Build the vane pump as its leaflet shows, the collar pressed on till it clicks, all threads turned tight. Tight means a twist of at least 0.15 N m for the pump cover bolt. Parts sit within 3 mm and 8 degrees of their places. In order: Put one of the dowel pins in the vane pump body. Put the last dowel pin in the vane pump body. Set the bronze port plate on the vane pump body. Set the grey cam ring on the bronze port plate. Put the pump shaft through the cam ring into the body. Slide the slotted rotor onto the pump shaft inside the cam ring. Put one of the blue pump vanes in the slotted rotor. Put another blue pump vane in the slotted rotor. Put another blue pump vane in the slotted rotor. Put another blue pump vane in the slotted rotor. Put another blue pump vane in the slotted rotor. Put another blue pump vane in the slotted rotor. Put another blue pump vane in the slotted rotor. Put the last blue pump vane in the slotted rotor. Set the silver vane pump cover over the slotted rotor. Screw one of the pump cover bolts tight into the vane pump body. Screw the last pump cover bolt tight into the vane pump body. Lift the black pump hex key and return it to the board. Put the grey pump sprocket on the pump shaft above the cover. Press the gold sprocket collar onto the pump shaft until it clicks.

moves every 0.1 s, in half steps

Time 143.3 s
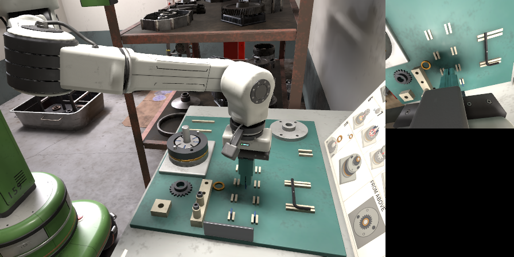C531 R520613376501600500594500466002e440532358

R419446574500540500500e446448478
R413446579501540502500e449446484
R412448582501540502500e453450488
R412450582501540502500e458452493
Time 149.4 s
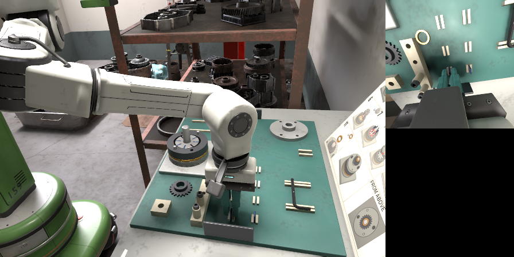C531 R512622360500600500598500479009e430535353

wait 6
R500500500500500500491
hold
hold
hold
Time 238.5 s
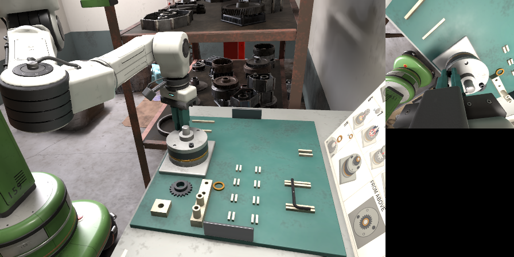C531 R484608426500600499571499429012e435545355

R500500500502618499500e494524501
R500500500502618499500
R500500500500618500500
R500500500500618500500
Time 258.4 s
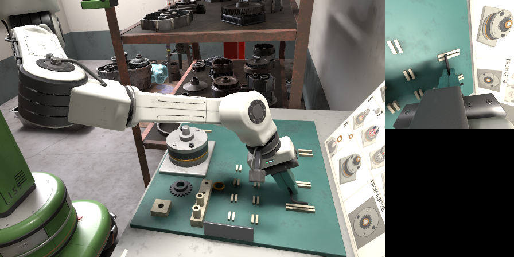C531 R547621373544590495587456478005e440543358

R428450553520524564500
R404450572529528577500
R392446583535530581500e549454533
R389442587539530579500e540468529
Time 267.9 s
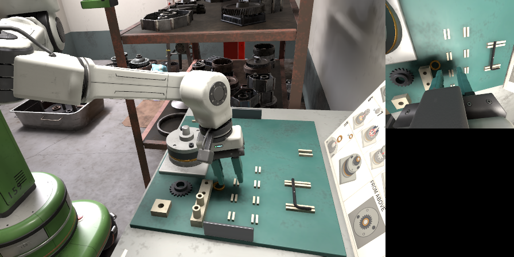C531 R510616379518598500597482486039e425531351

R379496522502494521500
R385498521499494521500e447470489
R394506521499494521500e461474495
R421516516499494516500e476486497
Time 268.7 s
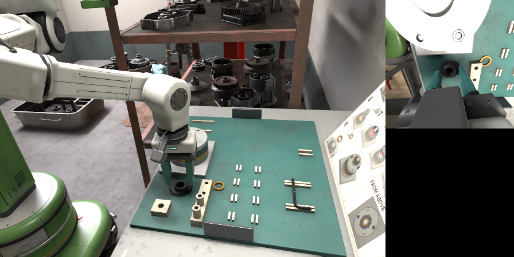C531 R483621384500600501600500492044e413526348

hold
hold
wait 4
R499506498498500501500
R499512498
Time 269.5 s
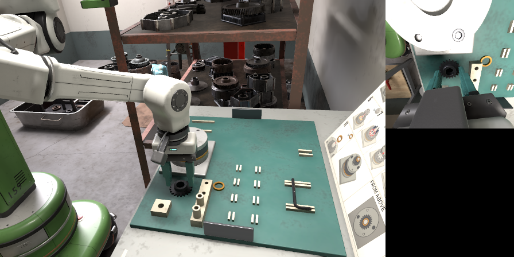C531 R483622384500600500600500492044e413526348

R498516501
R498516501
R500510500
R500504500
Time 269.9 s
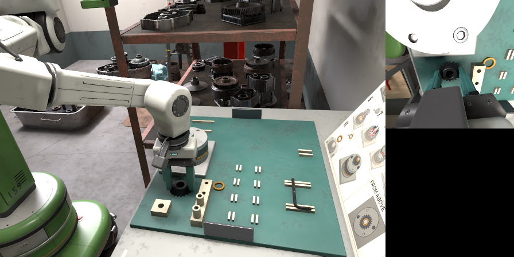C531 R483624384500600500600500492044e413529348

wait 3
R500500500500500500460
R500500500500500500460
R500498500500500500460
hold
hold
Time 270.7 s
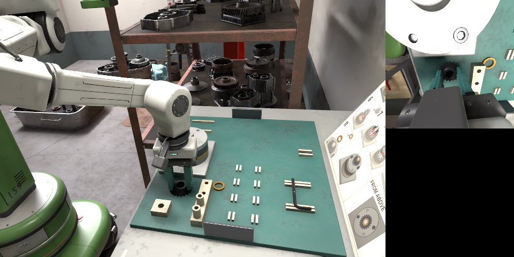C531 R482624384500600500600500492033e413529348

R500500500500500500465
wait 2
R500498500
R500494500
R500480500
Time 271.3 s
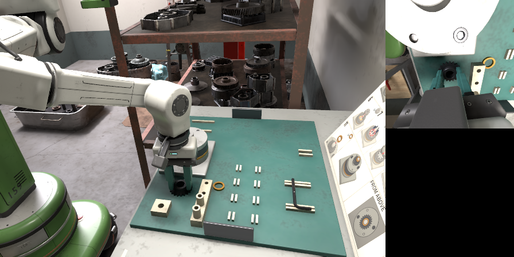C531 R482624384500600500600500491032e413529348

R501460502
R499434503
R500410504500502500500e489432510
R502398517e494424514
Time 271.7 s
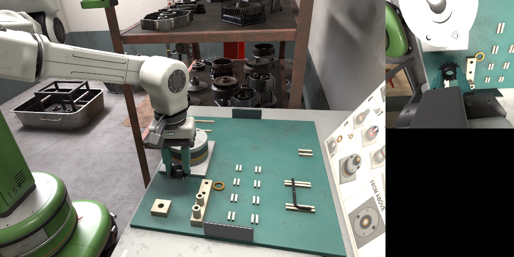C531 R483609385500600500600500491032e411519349

R505396536500504500500e503428519
R509412561500508500500e518448518
R515436585501512502500e539490509
R518464599501512502500e558510508
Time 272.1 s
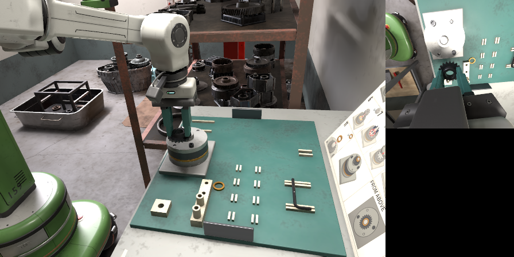C531 R485592399500600500599500484032e415509352

R516490600500512500500e571508515
R512510584500510500500e568506519
R509524556500508500500
R504526529
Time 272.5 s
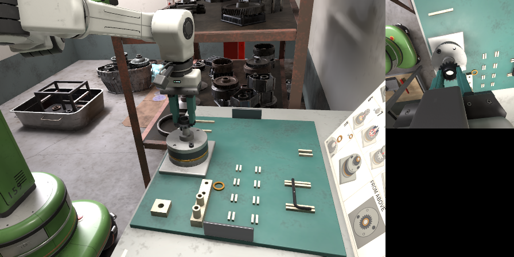C531 R487595414500600499598500478032e428511356

R501520511
R501510502
hold
hold
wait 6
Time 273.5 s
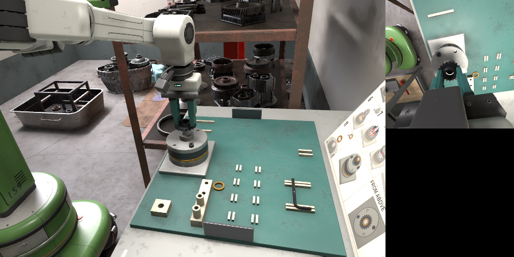C531 R487597415500600499598500478032e430514356

R499500498502500499500
R499502498
R499506498
R498514501
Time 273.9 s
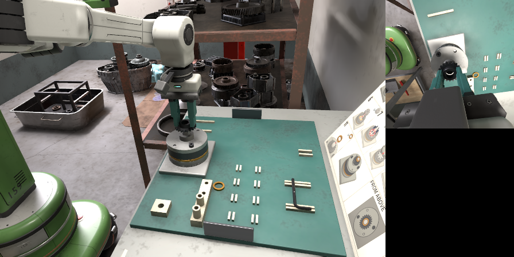C531 R487598415500600500598500478032e429515355

R498522501
R501524502
R500520500
R500512500
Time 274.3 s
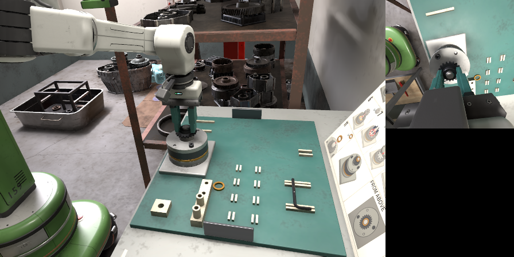C531 R487602415500600500598500478032e430518355

hold
hold
R498502501500500500510
R498502501500500500508
hold
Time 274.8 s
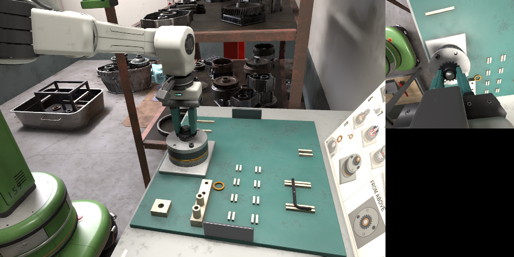C531 R487603415500600500598500478033e430518355

hold
hold
hold
R500496500
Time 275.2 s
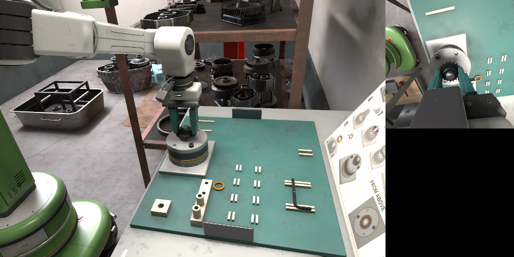C531 R487603415500600500598500478040e431519355

R500484500
R502470495500504500500e493472504
R514460475500528500500
R531460450500556500500
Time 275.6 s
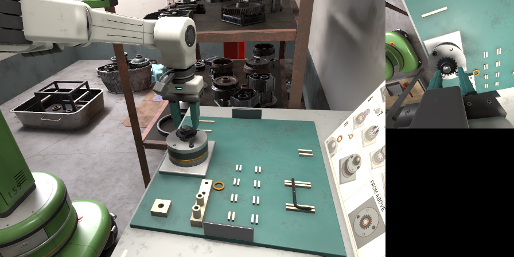C531 R489597411500600500594500465040e429514355

R549476421500582500500
R563498400500596500500e495500498
R564530393500600500500e506514499
R557558405500592500500
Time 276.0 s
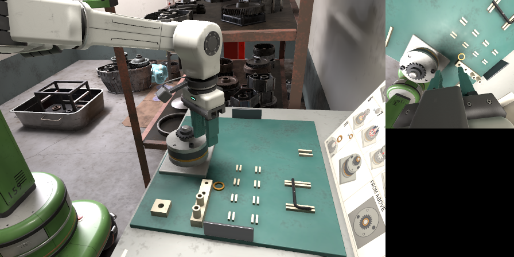C531 R502599391500600500551500414040e427514354

R539588432500568500500
R523606461498542501500
R510598484497520499500e520562499
R504576495499508498500e514542502
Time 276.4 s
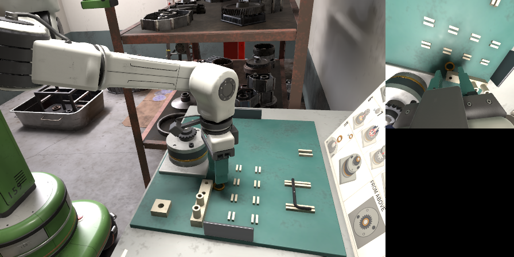C531 R506618384500600500525500403040e432527354

R501544502
R499522503
hold
hold
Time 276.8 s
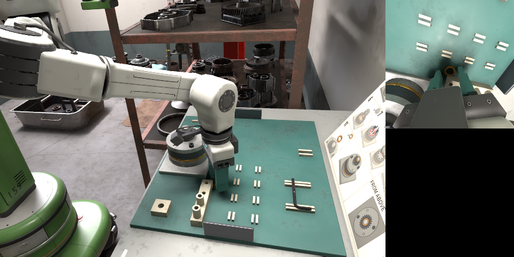C531 R506623384500600500524500403040e433531354

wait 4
R500500500
hold
hold
R500506500
R500512500
R498516501
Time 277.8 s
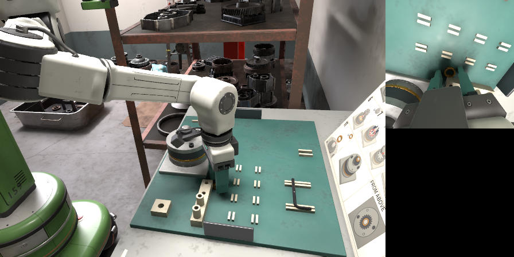C531 R506625384500600500524500403040e433532354

R498514501
R500508500
hold
R499500498
hold
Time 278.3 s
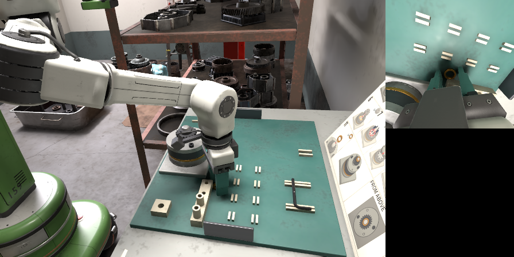C531 R506626384500600500524500403040e433533354

hold
hold
R500498500500500500460
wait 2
R500500500
hold
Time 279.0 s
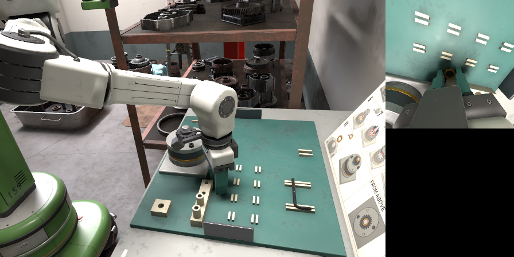C531 R506626384500600500524500403028e433533354

hold
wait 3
R501496502
R503490501
R503482501
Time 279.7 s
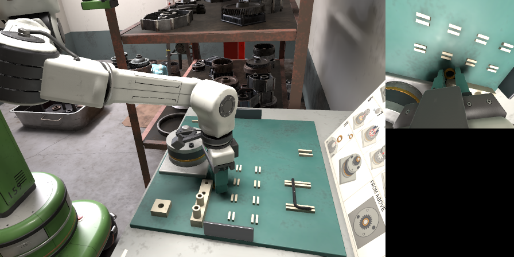C531 R506625384500600500524500403027e433533354

R503474501
R503470501
R500466500
R498444501500498500500
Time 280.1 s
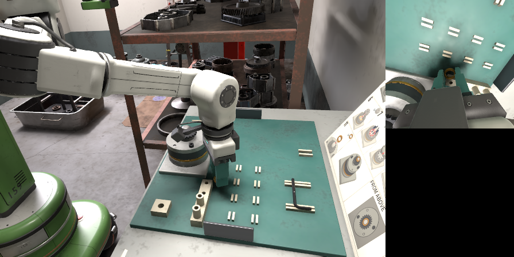C531 R507620384500600500524500403027e432530354

R497416506500492500500e488444502
R485396523500474500500e485428506
R473392543500452500500e479428507
R455416573501428502500e478446505
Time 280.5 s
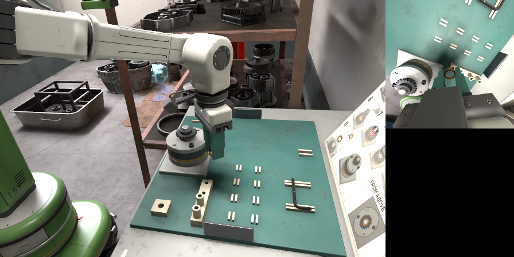C531 R504600388501600500542499409027e428516354

R440448597501410502500e487466505
R434480607501402502500e497484504
R437500600500404500500e509498504
R452520577500424500500
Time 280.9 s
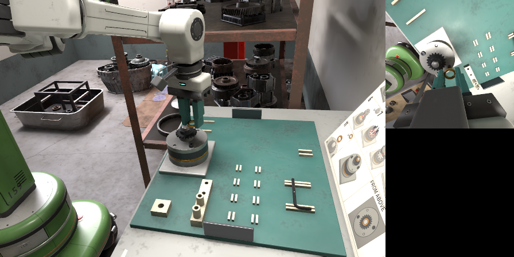C531 R491593409500600500589500455027e427512355

R470530547500448500500
R487526523501474502500
R496514509501490502500
hold
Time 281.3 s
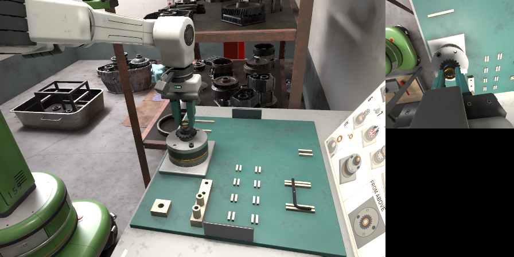C531 R487598415500600500598500478027e430515355

R500502500
hold
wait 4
R500502500
R499504498
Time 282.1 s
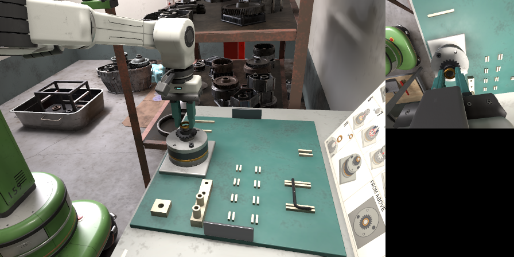C531 R487599415500600500598500478027e430516355

R500506500
R500506500
R500506500499500498500
R500508500
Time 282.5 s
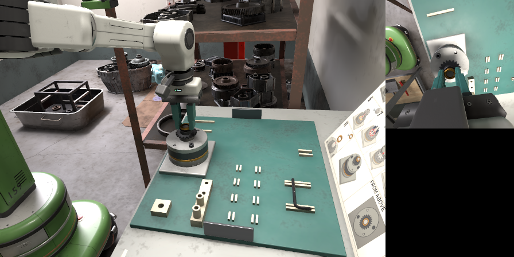C531 R487600415500600500598500478027e430517355

R500508500
R500508500
R500510500
R500514500
hold
